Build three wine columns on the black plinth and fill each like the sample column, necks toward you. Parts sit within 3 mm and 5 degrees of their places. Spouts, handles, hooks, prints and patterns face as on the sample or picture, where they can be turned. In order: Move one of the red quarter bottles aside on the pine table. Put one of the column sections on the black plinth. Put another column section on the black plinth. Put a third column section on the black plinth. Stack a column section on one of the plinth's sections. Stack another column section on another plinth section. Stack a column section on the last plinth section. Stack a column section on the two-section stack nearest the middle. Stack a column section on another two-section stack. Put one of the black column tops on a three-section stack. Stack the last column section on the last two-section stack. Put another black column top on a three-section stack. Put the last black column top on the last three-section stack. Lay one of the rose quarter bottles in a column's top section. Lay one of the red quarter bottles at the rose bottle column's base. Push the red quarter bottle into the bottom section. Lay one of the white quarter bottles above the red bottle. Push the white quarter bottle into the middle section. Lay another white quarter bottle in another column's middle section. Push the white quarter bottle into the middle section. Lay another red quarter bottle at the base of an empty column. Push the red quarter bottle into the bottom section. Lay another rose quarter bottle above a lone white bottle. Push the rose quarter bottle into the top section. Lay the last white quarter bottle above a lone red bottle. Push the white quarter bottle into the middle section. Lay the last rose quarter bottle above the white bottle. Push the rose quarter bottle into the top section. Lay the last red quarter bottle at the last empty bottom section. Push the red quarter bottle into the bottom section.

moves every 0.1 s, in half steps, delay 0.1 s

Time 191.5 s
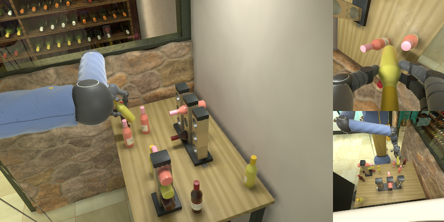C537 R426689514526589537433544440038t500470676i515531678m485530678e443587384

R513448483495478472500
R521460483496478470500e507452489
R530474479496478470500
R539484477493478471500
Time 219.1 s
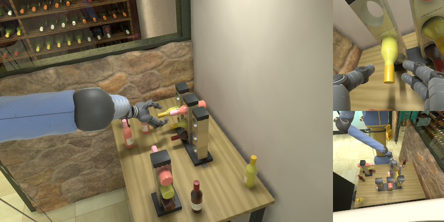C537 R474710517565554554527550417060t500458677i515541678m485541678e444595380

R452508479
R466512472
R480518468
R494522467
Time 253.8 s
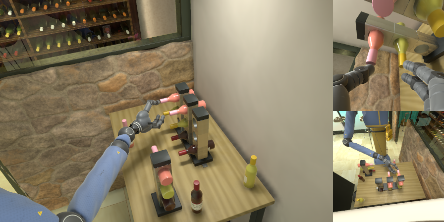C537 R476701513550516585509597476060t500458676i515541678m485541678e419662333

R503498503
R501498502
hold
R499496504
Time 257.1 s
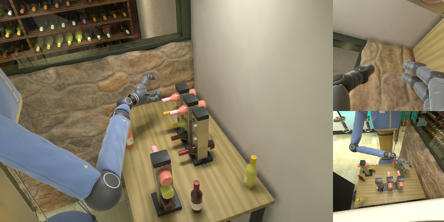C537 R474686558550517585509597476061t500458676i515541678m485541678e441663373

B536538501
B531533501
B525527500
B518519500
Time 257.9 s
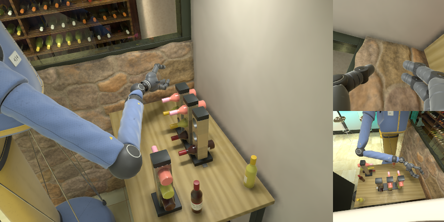C537 R483685579550517585509597476061t500458676i515541678m485541678e451663395

hold
hold
hold
hold
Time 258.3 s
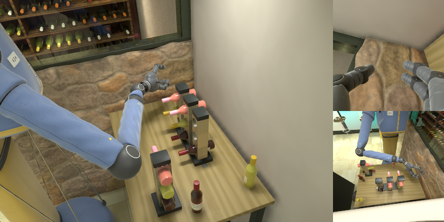C537 R484686580550517585509597476061t500458676i515541678m485541678e451663396

hold
R499476498500502508500t500502500i500497500m500497500
R504454493498504516500t500511500i500489500m500489500
R512440478497506524500t500512500i500488500m500488500
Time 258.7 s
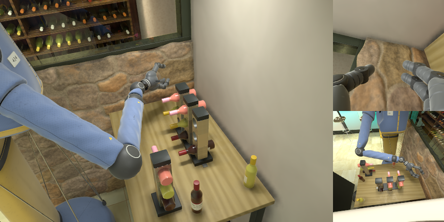C537 R484681579550520584503597475053t500461676i515537678m485537678e453661394

R522436465498510531500t500505499i500496499m500496499
R533438449497512534500t500502500i500498500m500498500
R540444438495514534500t500504499i500496499m500496499
R548450430495516532500t500512497i500490498m500490498
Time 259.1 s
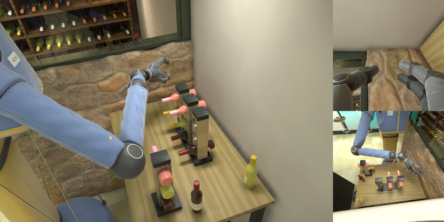C537 R491669568551534579477594475039t500469676i515530678m485530678e457652386

R549458426495518532500t500501500i500499500m500499500
R550462423496520530500t500505499i500496499m500496499
R553466419496520530500t500495502i500503501m500503501
R556472418494520529500
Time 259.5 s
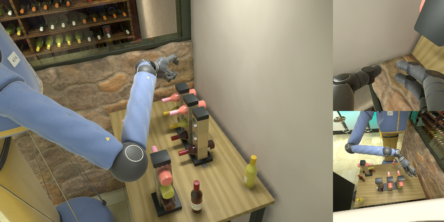C537 R503661550553547571453586479029t500474675i515526677m485525677e460642377

R556474418494522528500m500503501
R556480418493524527500
R556482418490524528500e524442482
R555486420490524528500e524440488
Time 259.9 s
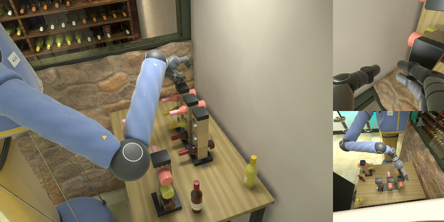C537 R516657532553560560434573485035t500470676i515528678m485528678e464632371

R555490420490524528500
R553494419490524528500
R553500419488526528500
R553508419488526528500e516454496
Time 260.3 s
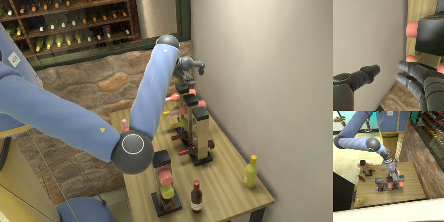C537 R528657513549573547418558495035t500470676i515528678m485528678e468621369

R551514419491524526500e515430481
R552518417493524527500e514412471
R550520416493524525500e510418472
R548522416494524523500e504438476
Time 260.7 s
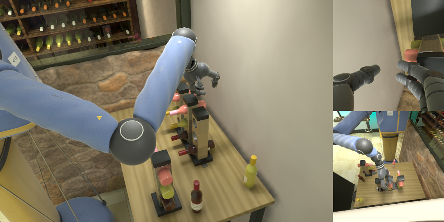C537 R540661495541584535409540508035t500470676i515528678m485528678e470605363

R548526416496524524500e501450480
R548528416496524522500e500460484
R548528418497524520500e499478489
R546530417497524520500e500474492
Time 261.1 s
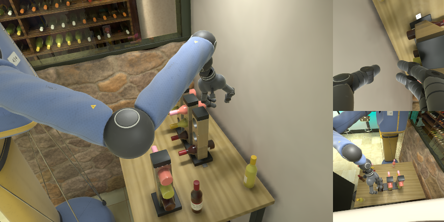C537 R551669476531591527406525524035t500470676i515528678m485528678e470596359

R546530417497524520500e502476499
R545530419497524518500e505490505
R545534421497524518500e509486513
R545536421495524517500e510480517
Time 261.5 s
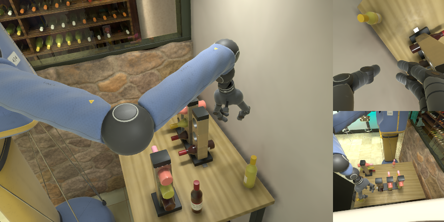C537 R561677457521596521409511541035t500470676i515528678m485528678e471592359

R545536419493526517500e515484529
R543540420491526518500e519482543
R540544424489526518500e526476557
R540548432487524517500e532470579
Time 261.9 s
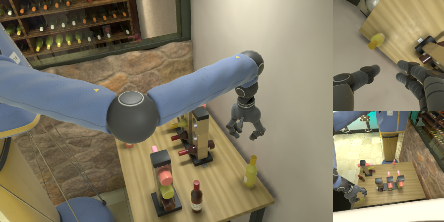C537 R571687439510599512418501557035t500470676i515528678m485528678e474586366

R533550441486522515500e536474595
R523542461485516510500e530482593
R509534482486510506500e527496584
R500518494489504503500
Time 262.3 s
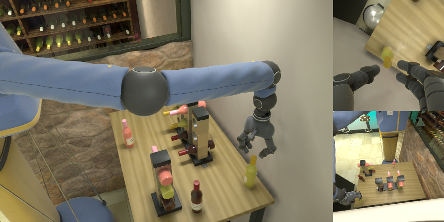C537 R577698429501600502426499567035t500470676i515528678m485528678e480582383

hold
hold
hold
hold
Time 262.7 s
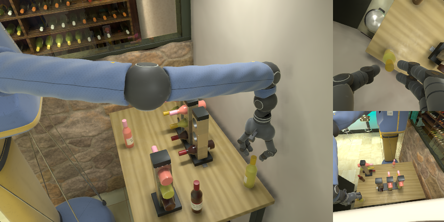C537 R577698429501600500426500567035t500470676i515528678m485528678e480581384

hold
R496498505
R495498505
hold
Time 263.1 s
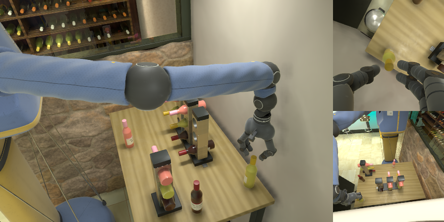C537 R577698430501600500426501567035t500470676i515528678m485528678e480581385

R496496501
hold
hold
R496510501t500504500i500496500m500496500
R496524501
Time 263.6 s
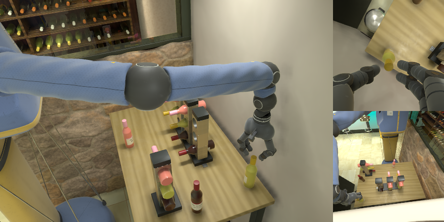C537 R577699430501600500426501567034t500471676i515528678m485527678e480582385

R498536499t500504500i500496500m500496500
R498538499502500501500t500504500i500496500m500496500
R496534501t500504500i500496500m500496500
R496528501t500504500i500496500m500496500
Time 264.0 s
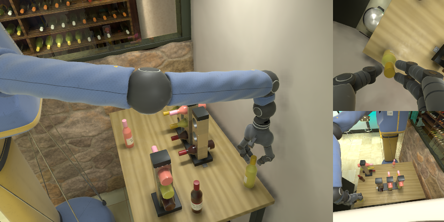C537 R577708429500600501426499567023t500477676i515522678m485522678e481587387

R496516501t500504500i500496500m500496500
R495508503t500504500i500496500m500496500
Rt500504500i500496500m500496500
Rt500499500i500496500m500496500
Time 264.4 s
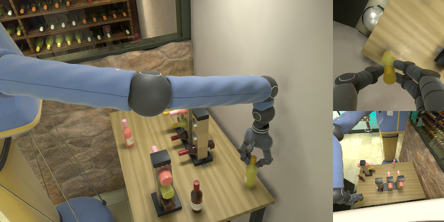C537 R577711429500600501426500567015t500481677i515518678m485518678e481589388

R496498501t500501500i500501500m500499500
Rt500508497i500496498m500495498
Rt500516494i500490496m500490496
Rt500520491i500485494m500486494
Rt500518492
Rt500518492m500486495
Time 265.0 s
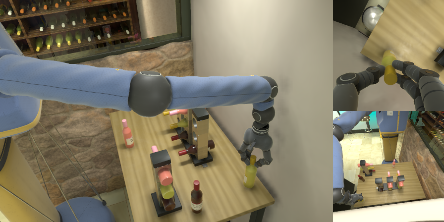C537 R577711429500600501426500567010t500483676i515516677m485516677e481589388

R494494500
hold
hold
hold
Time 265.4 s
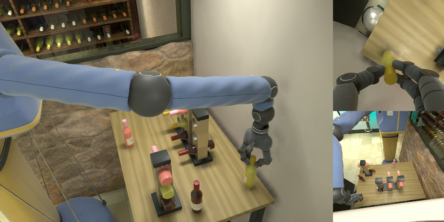C537 R577711429500600501426500567010t500483676i515516677m485516677e481589388

R496484501498504499500
R496476501501508498500
R496476501501516498500
R494484498501526496500
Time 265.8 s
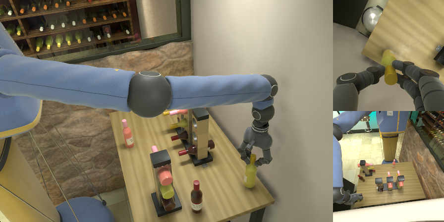C537 R577709429501600501431500572010t500483676i515516677m485516678e480588385

R492484498503532497500
R490486497502536499500
R492488500502536499500
R492490500502536499500
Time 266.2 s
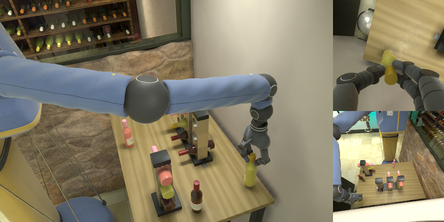C537 R576707429503600502452500588010t500483676i515516677m485516678e479589380

R490490499502536499500
R490490499502538499500
R488490497502538501500
R488490497502536501500e499508502
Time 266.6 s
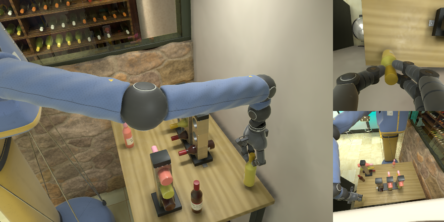C537 R575707428504600503479498598010t500483676i515516677m485516678e477591376

R490490499502536501500e498508501
R490490499502536501500e498512501
R490494499502536501500m500485494e499514504
R490492499502538501500e499502504
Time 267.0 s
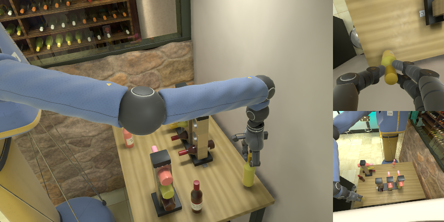C537 R573706427505600503507497600010t500483676i515516677m485516678e476592373

R490492499502538501500e501492504
R492492500502536499500e503500503
R491494502502536501500e500510506
R491494504502536501500e502514509
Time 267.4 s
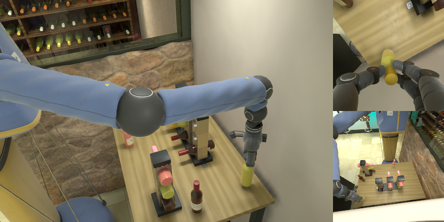C537 R572706427505600503535495594010t500483676i515516677m485516678e476591371

R493492504502536501500e502512509
R493490504504538501500
R493490504502538501500
R493492502502536501500
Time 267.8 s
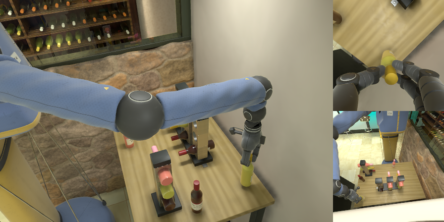C537 R571706428506600503560494580010t500483676i515516677m485516678e475593370

R493494502502536501500
R493494502502536501500
R495492503502536501500
R495494503502536501500
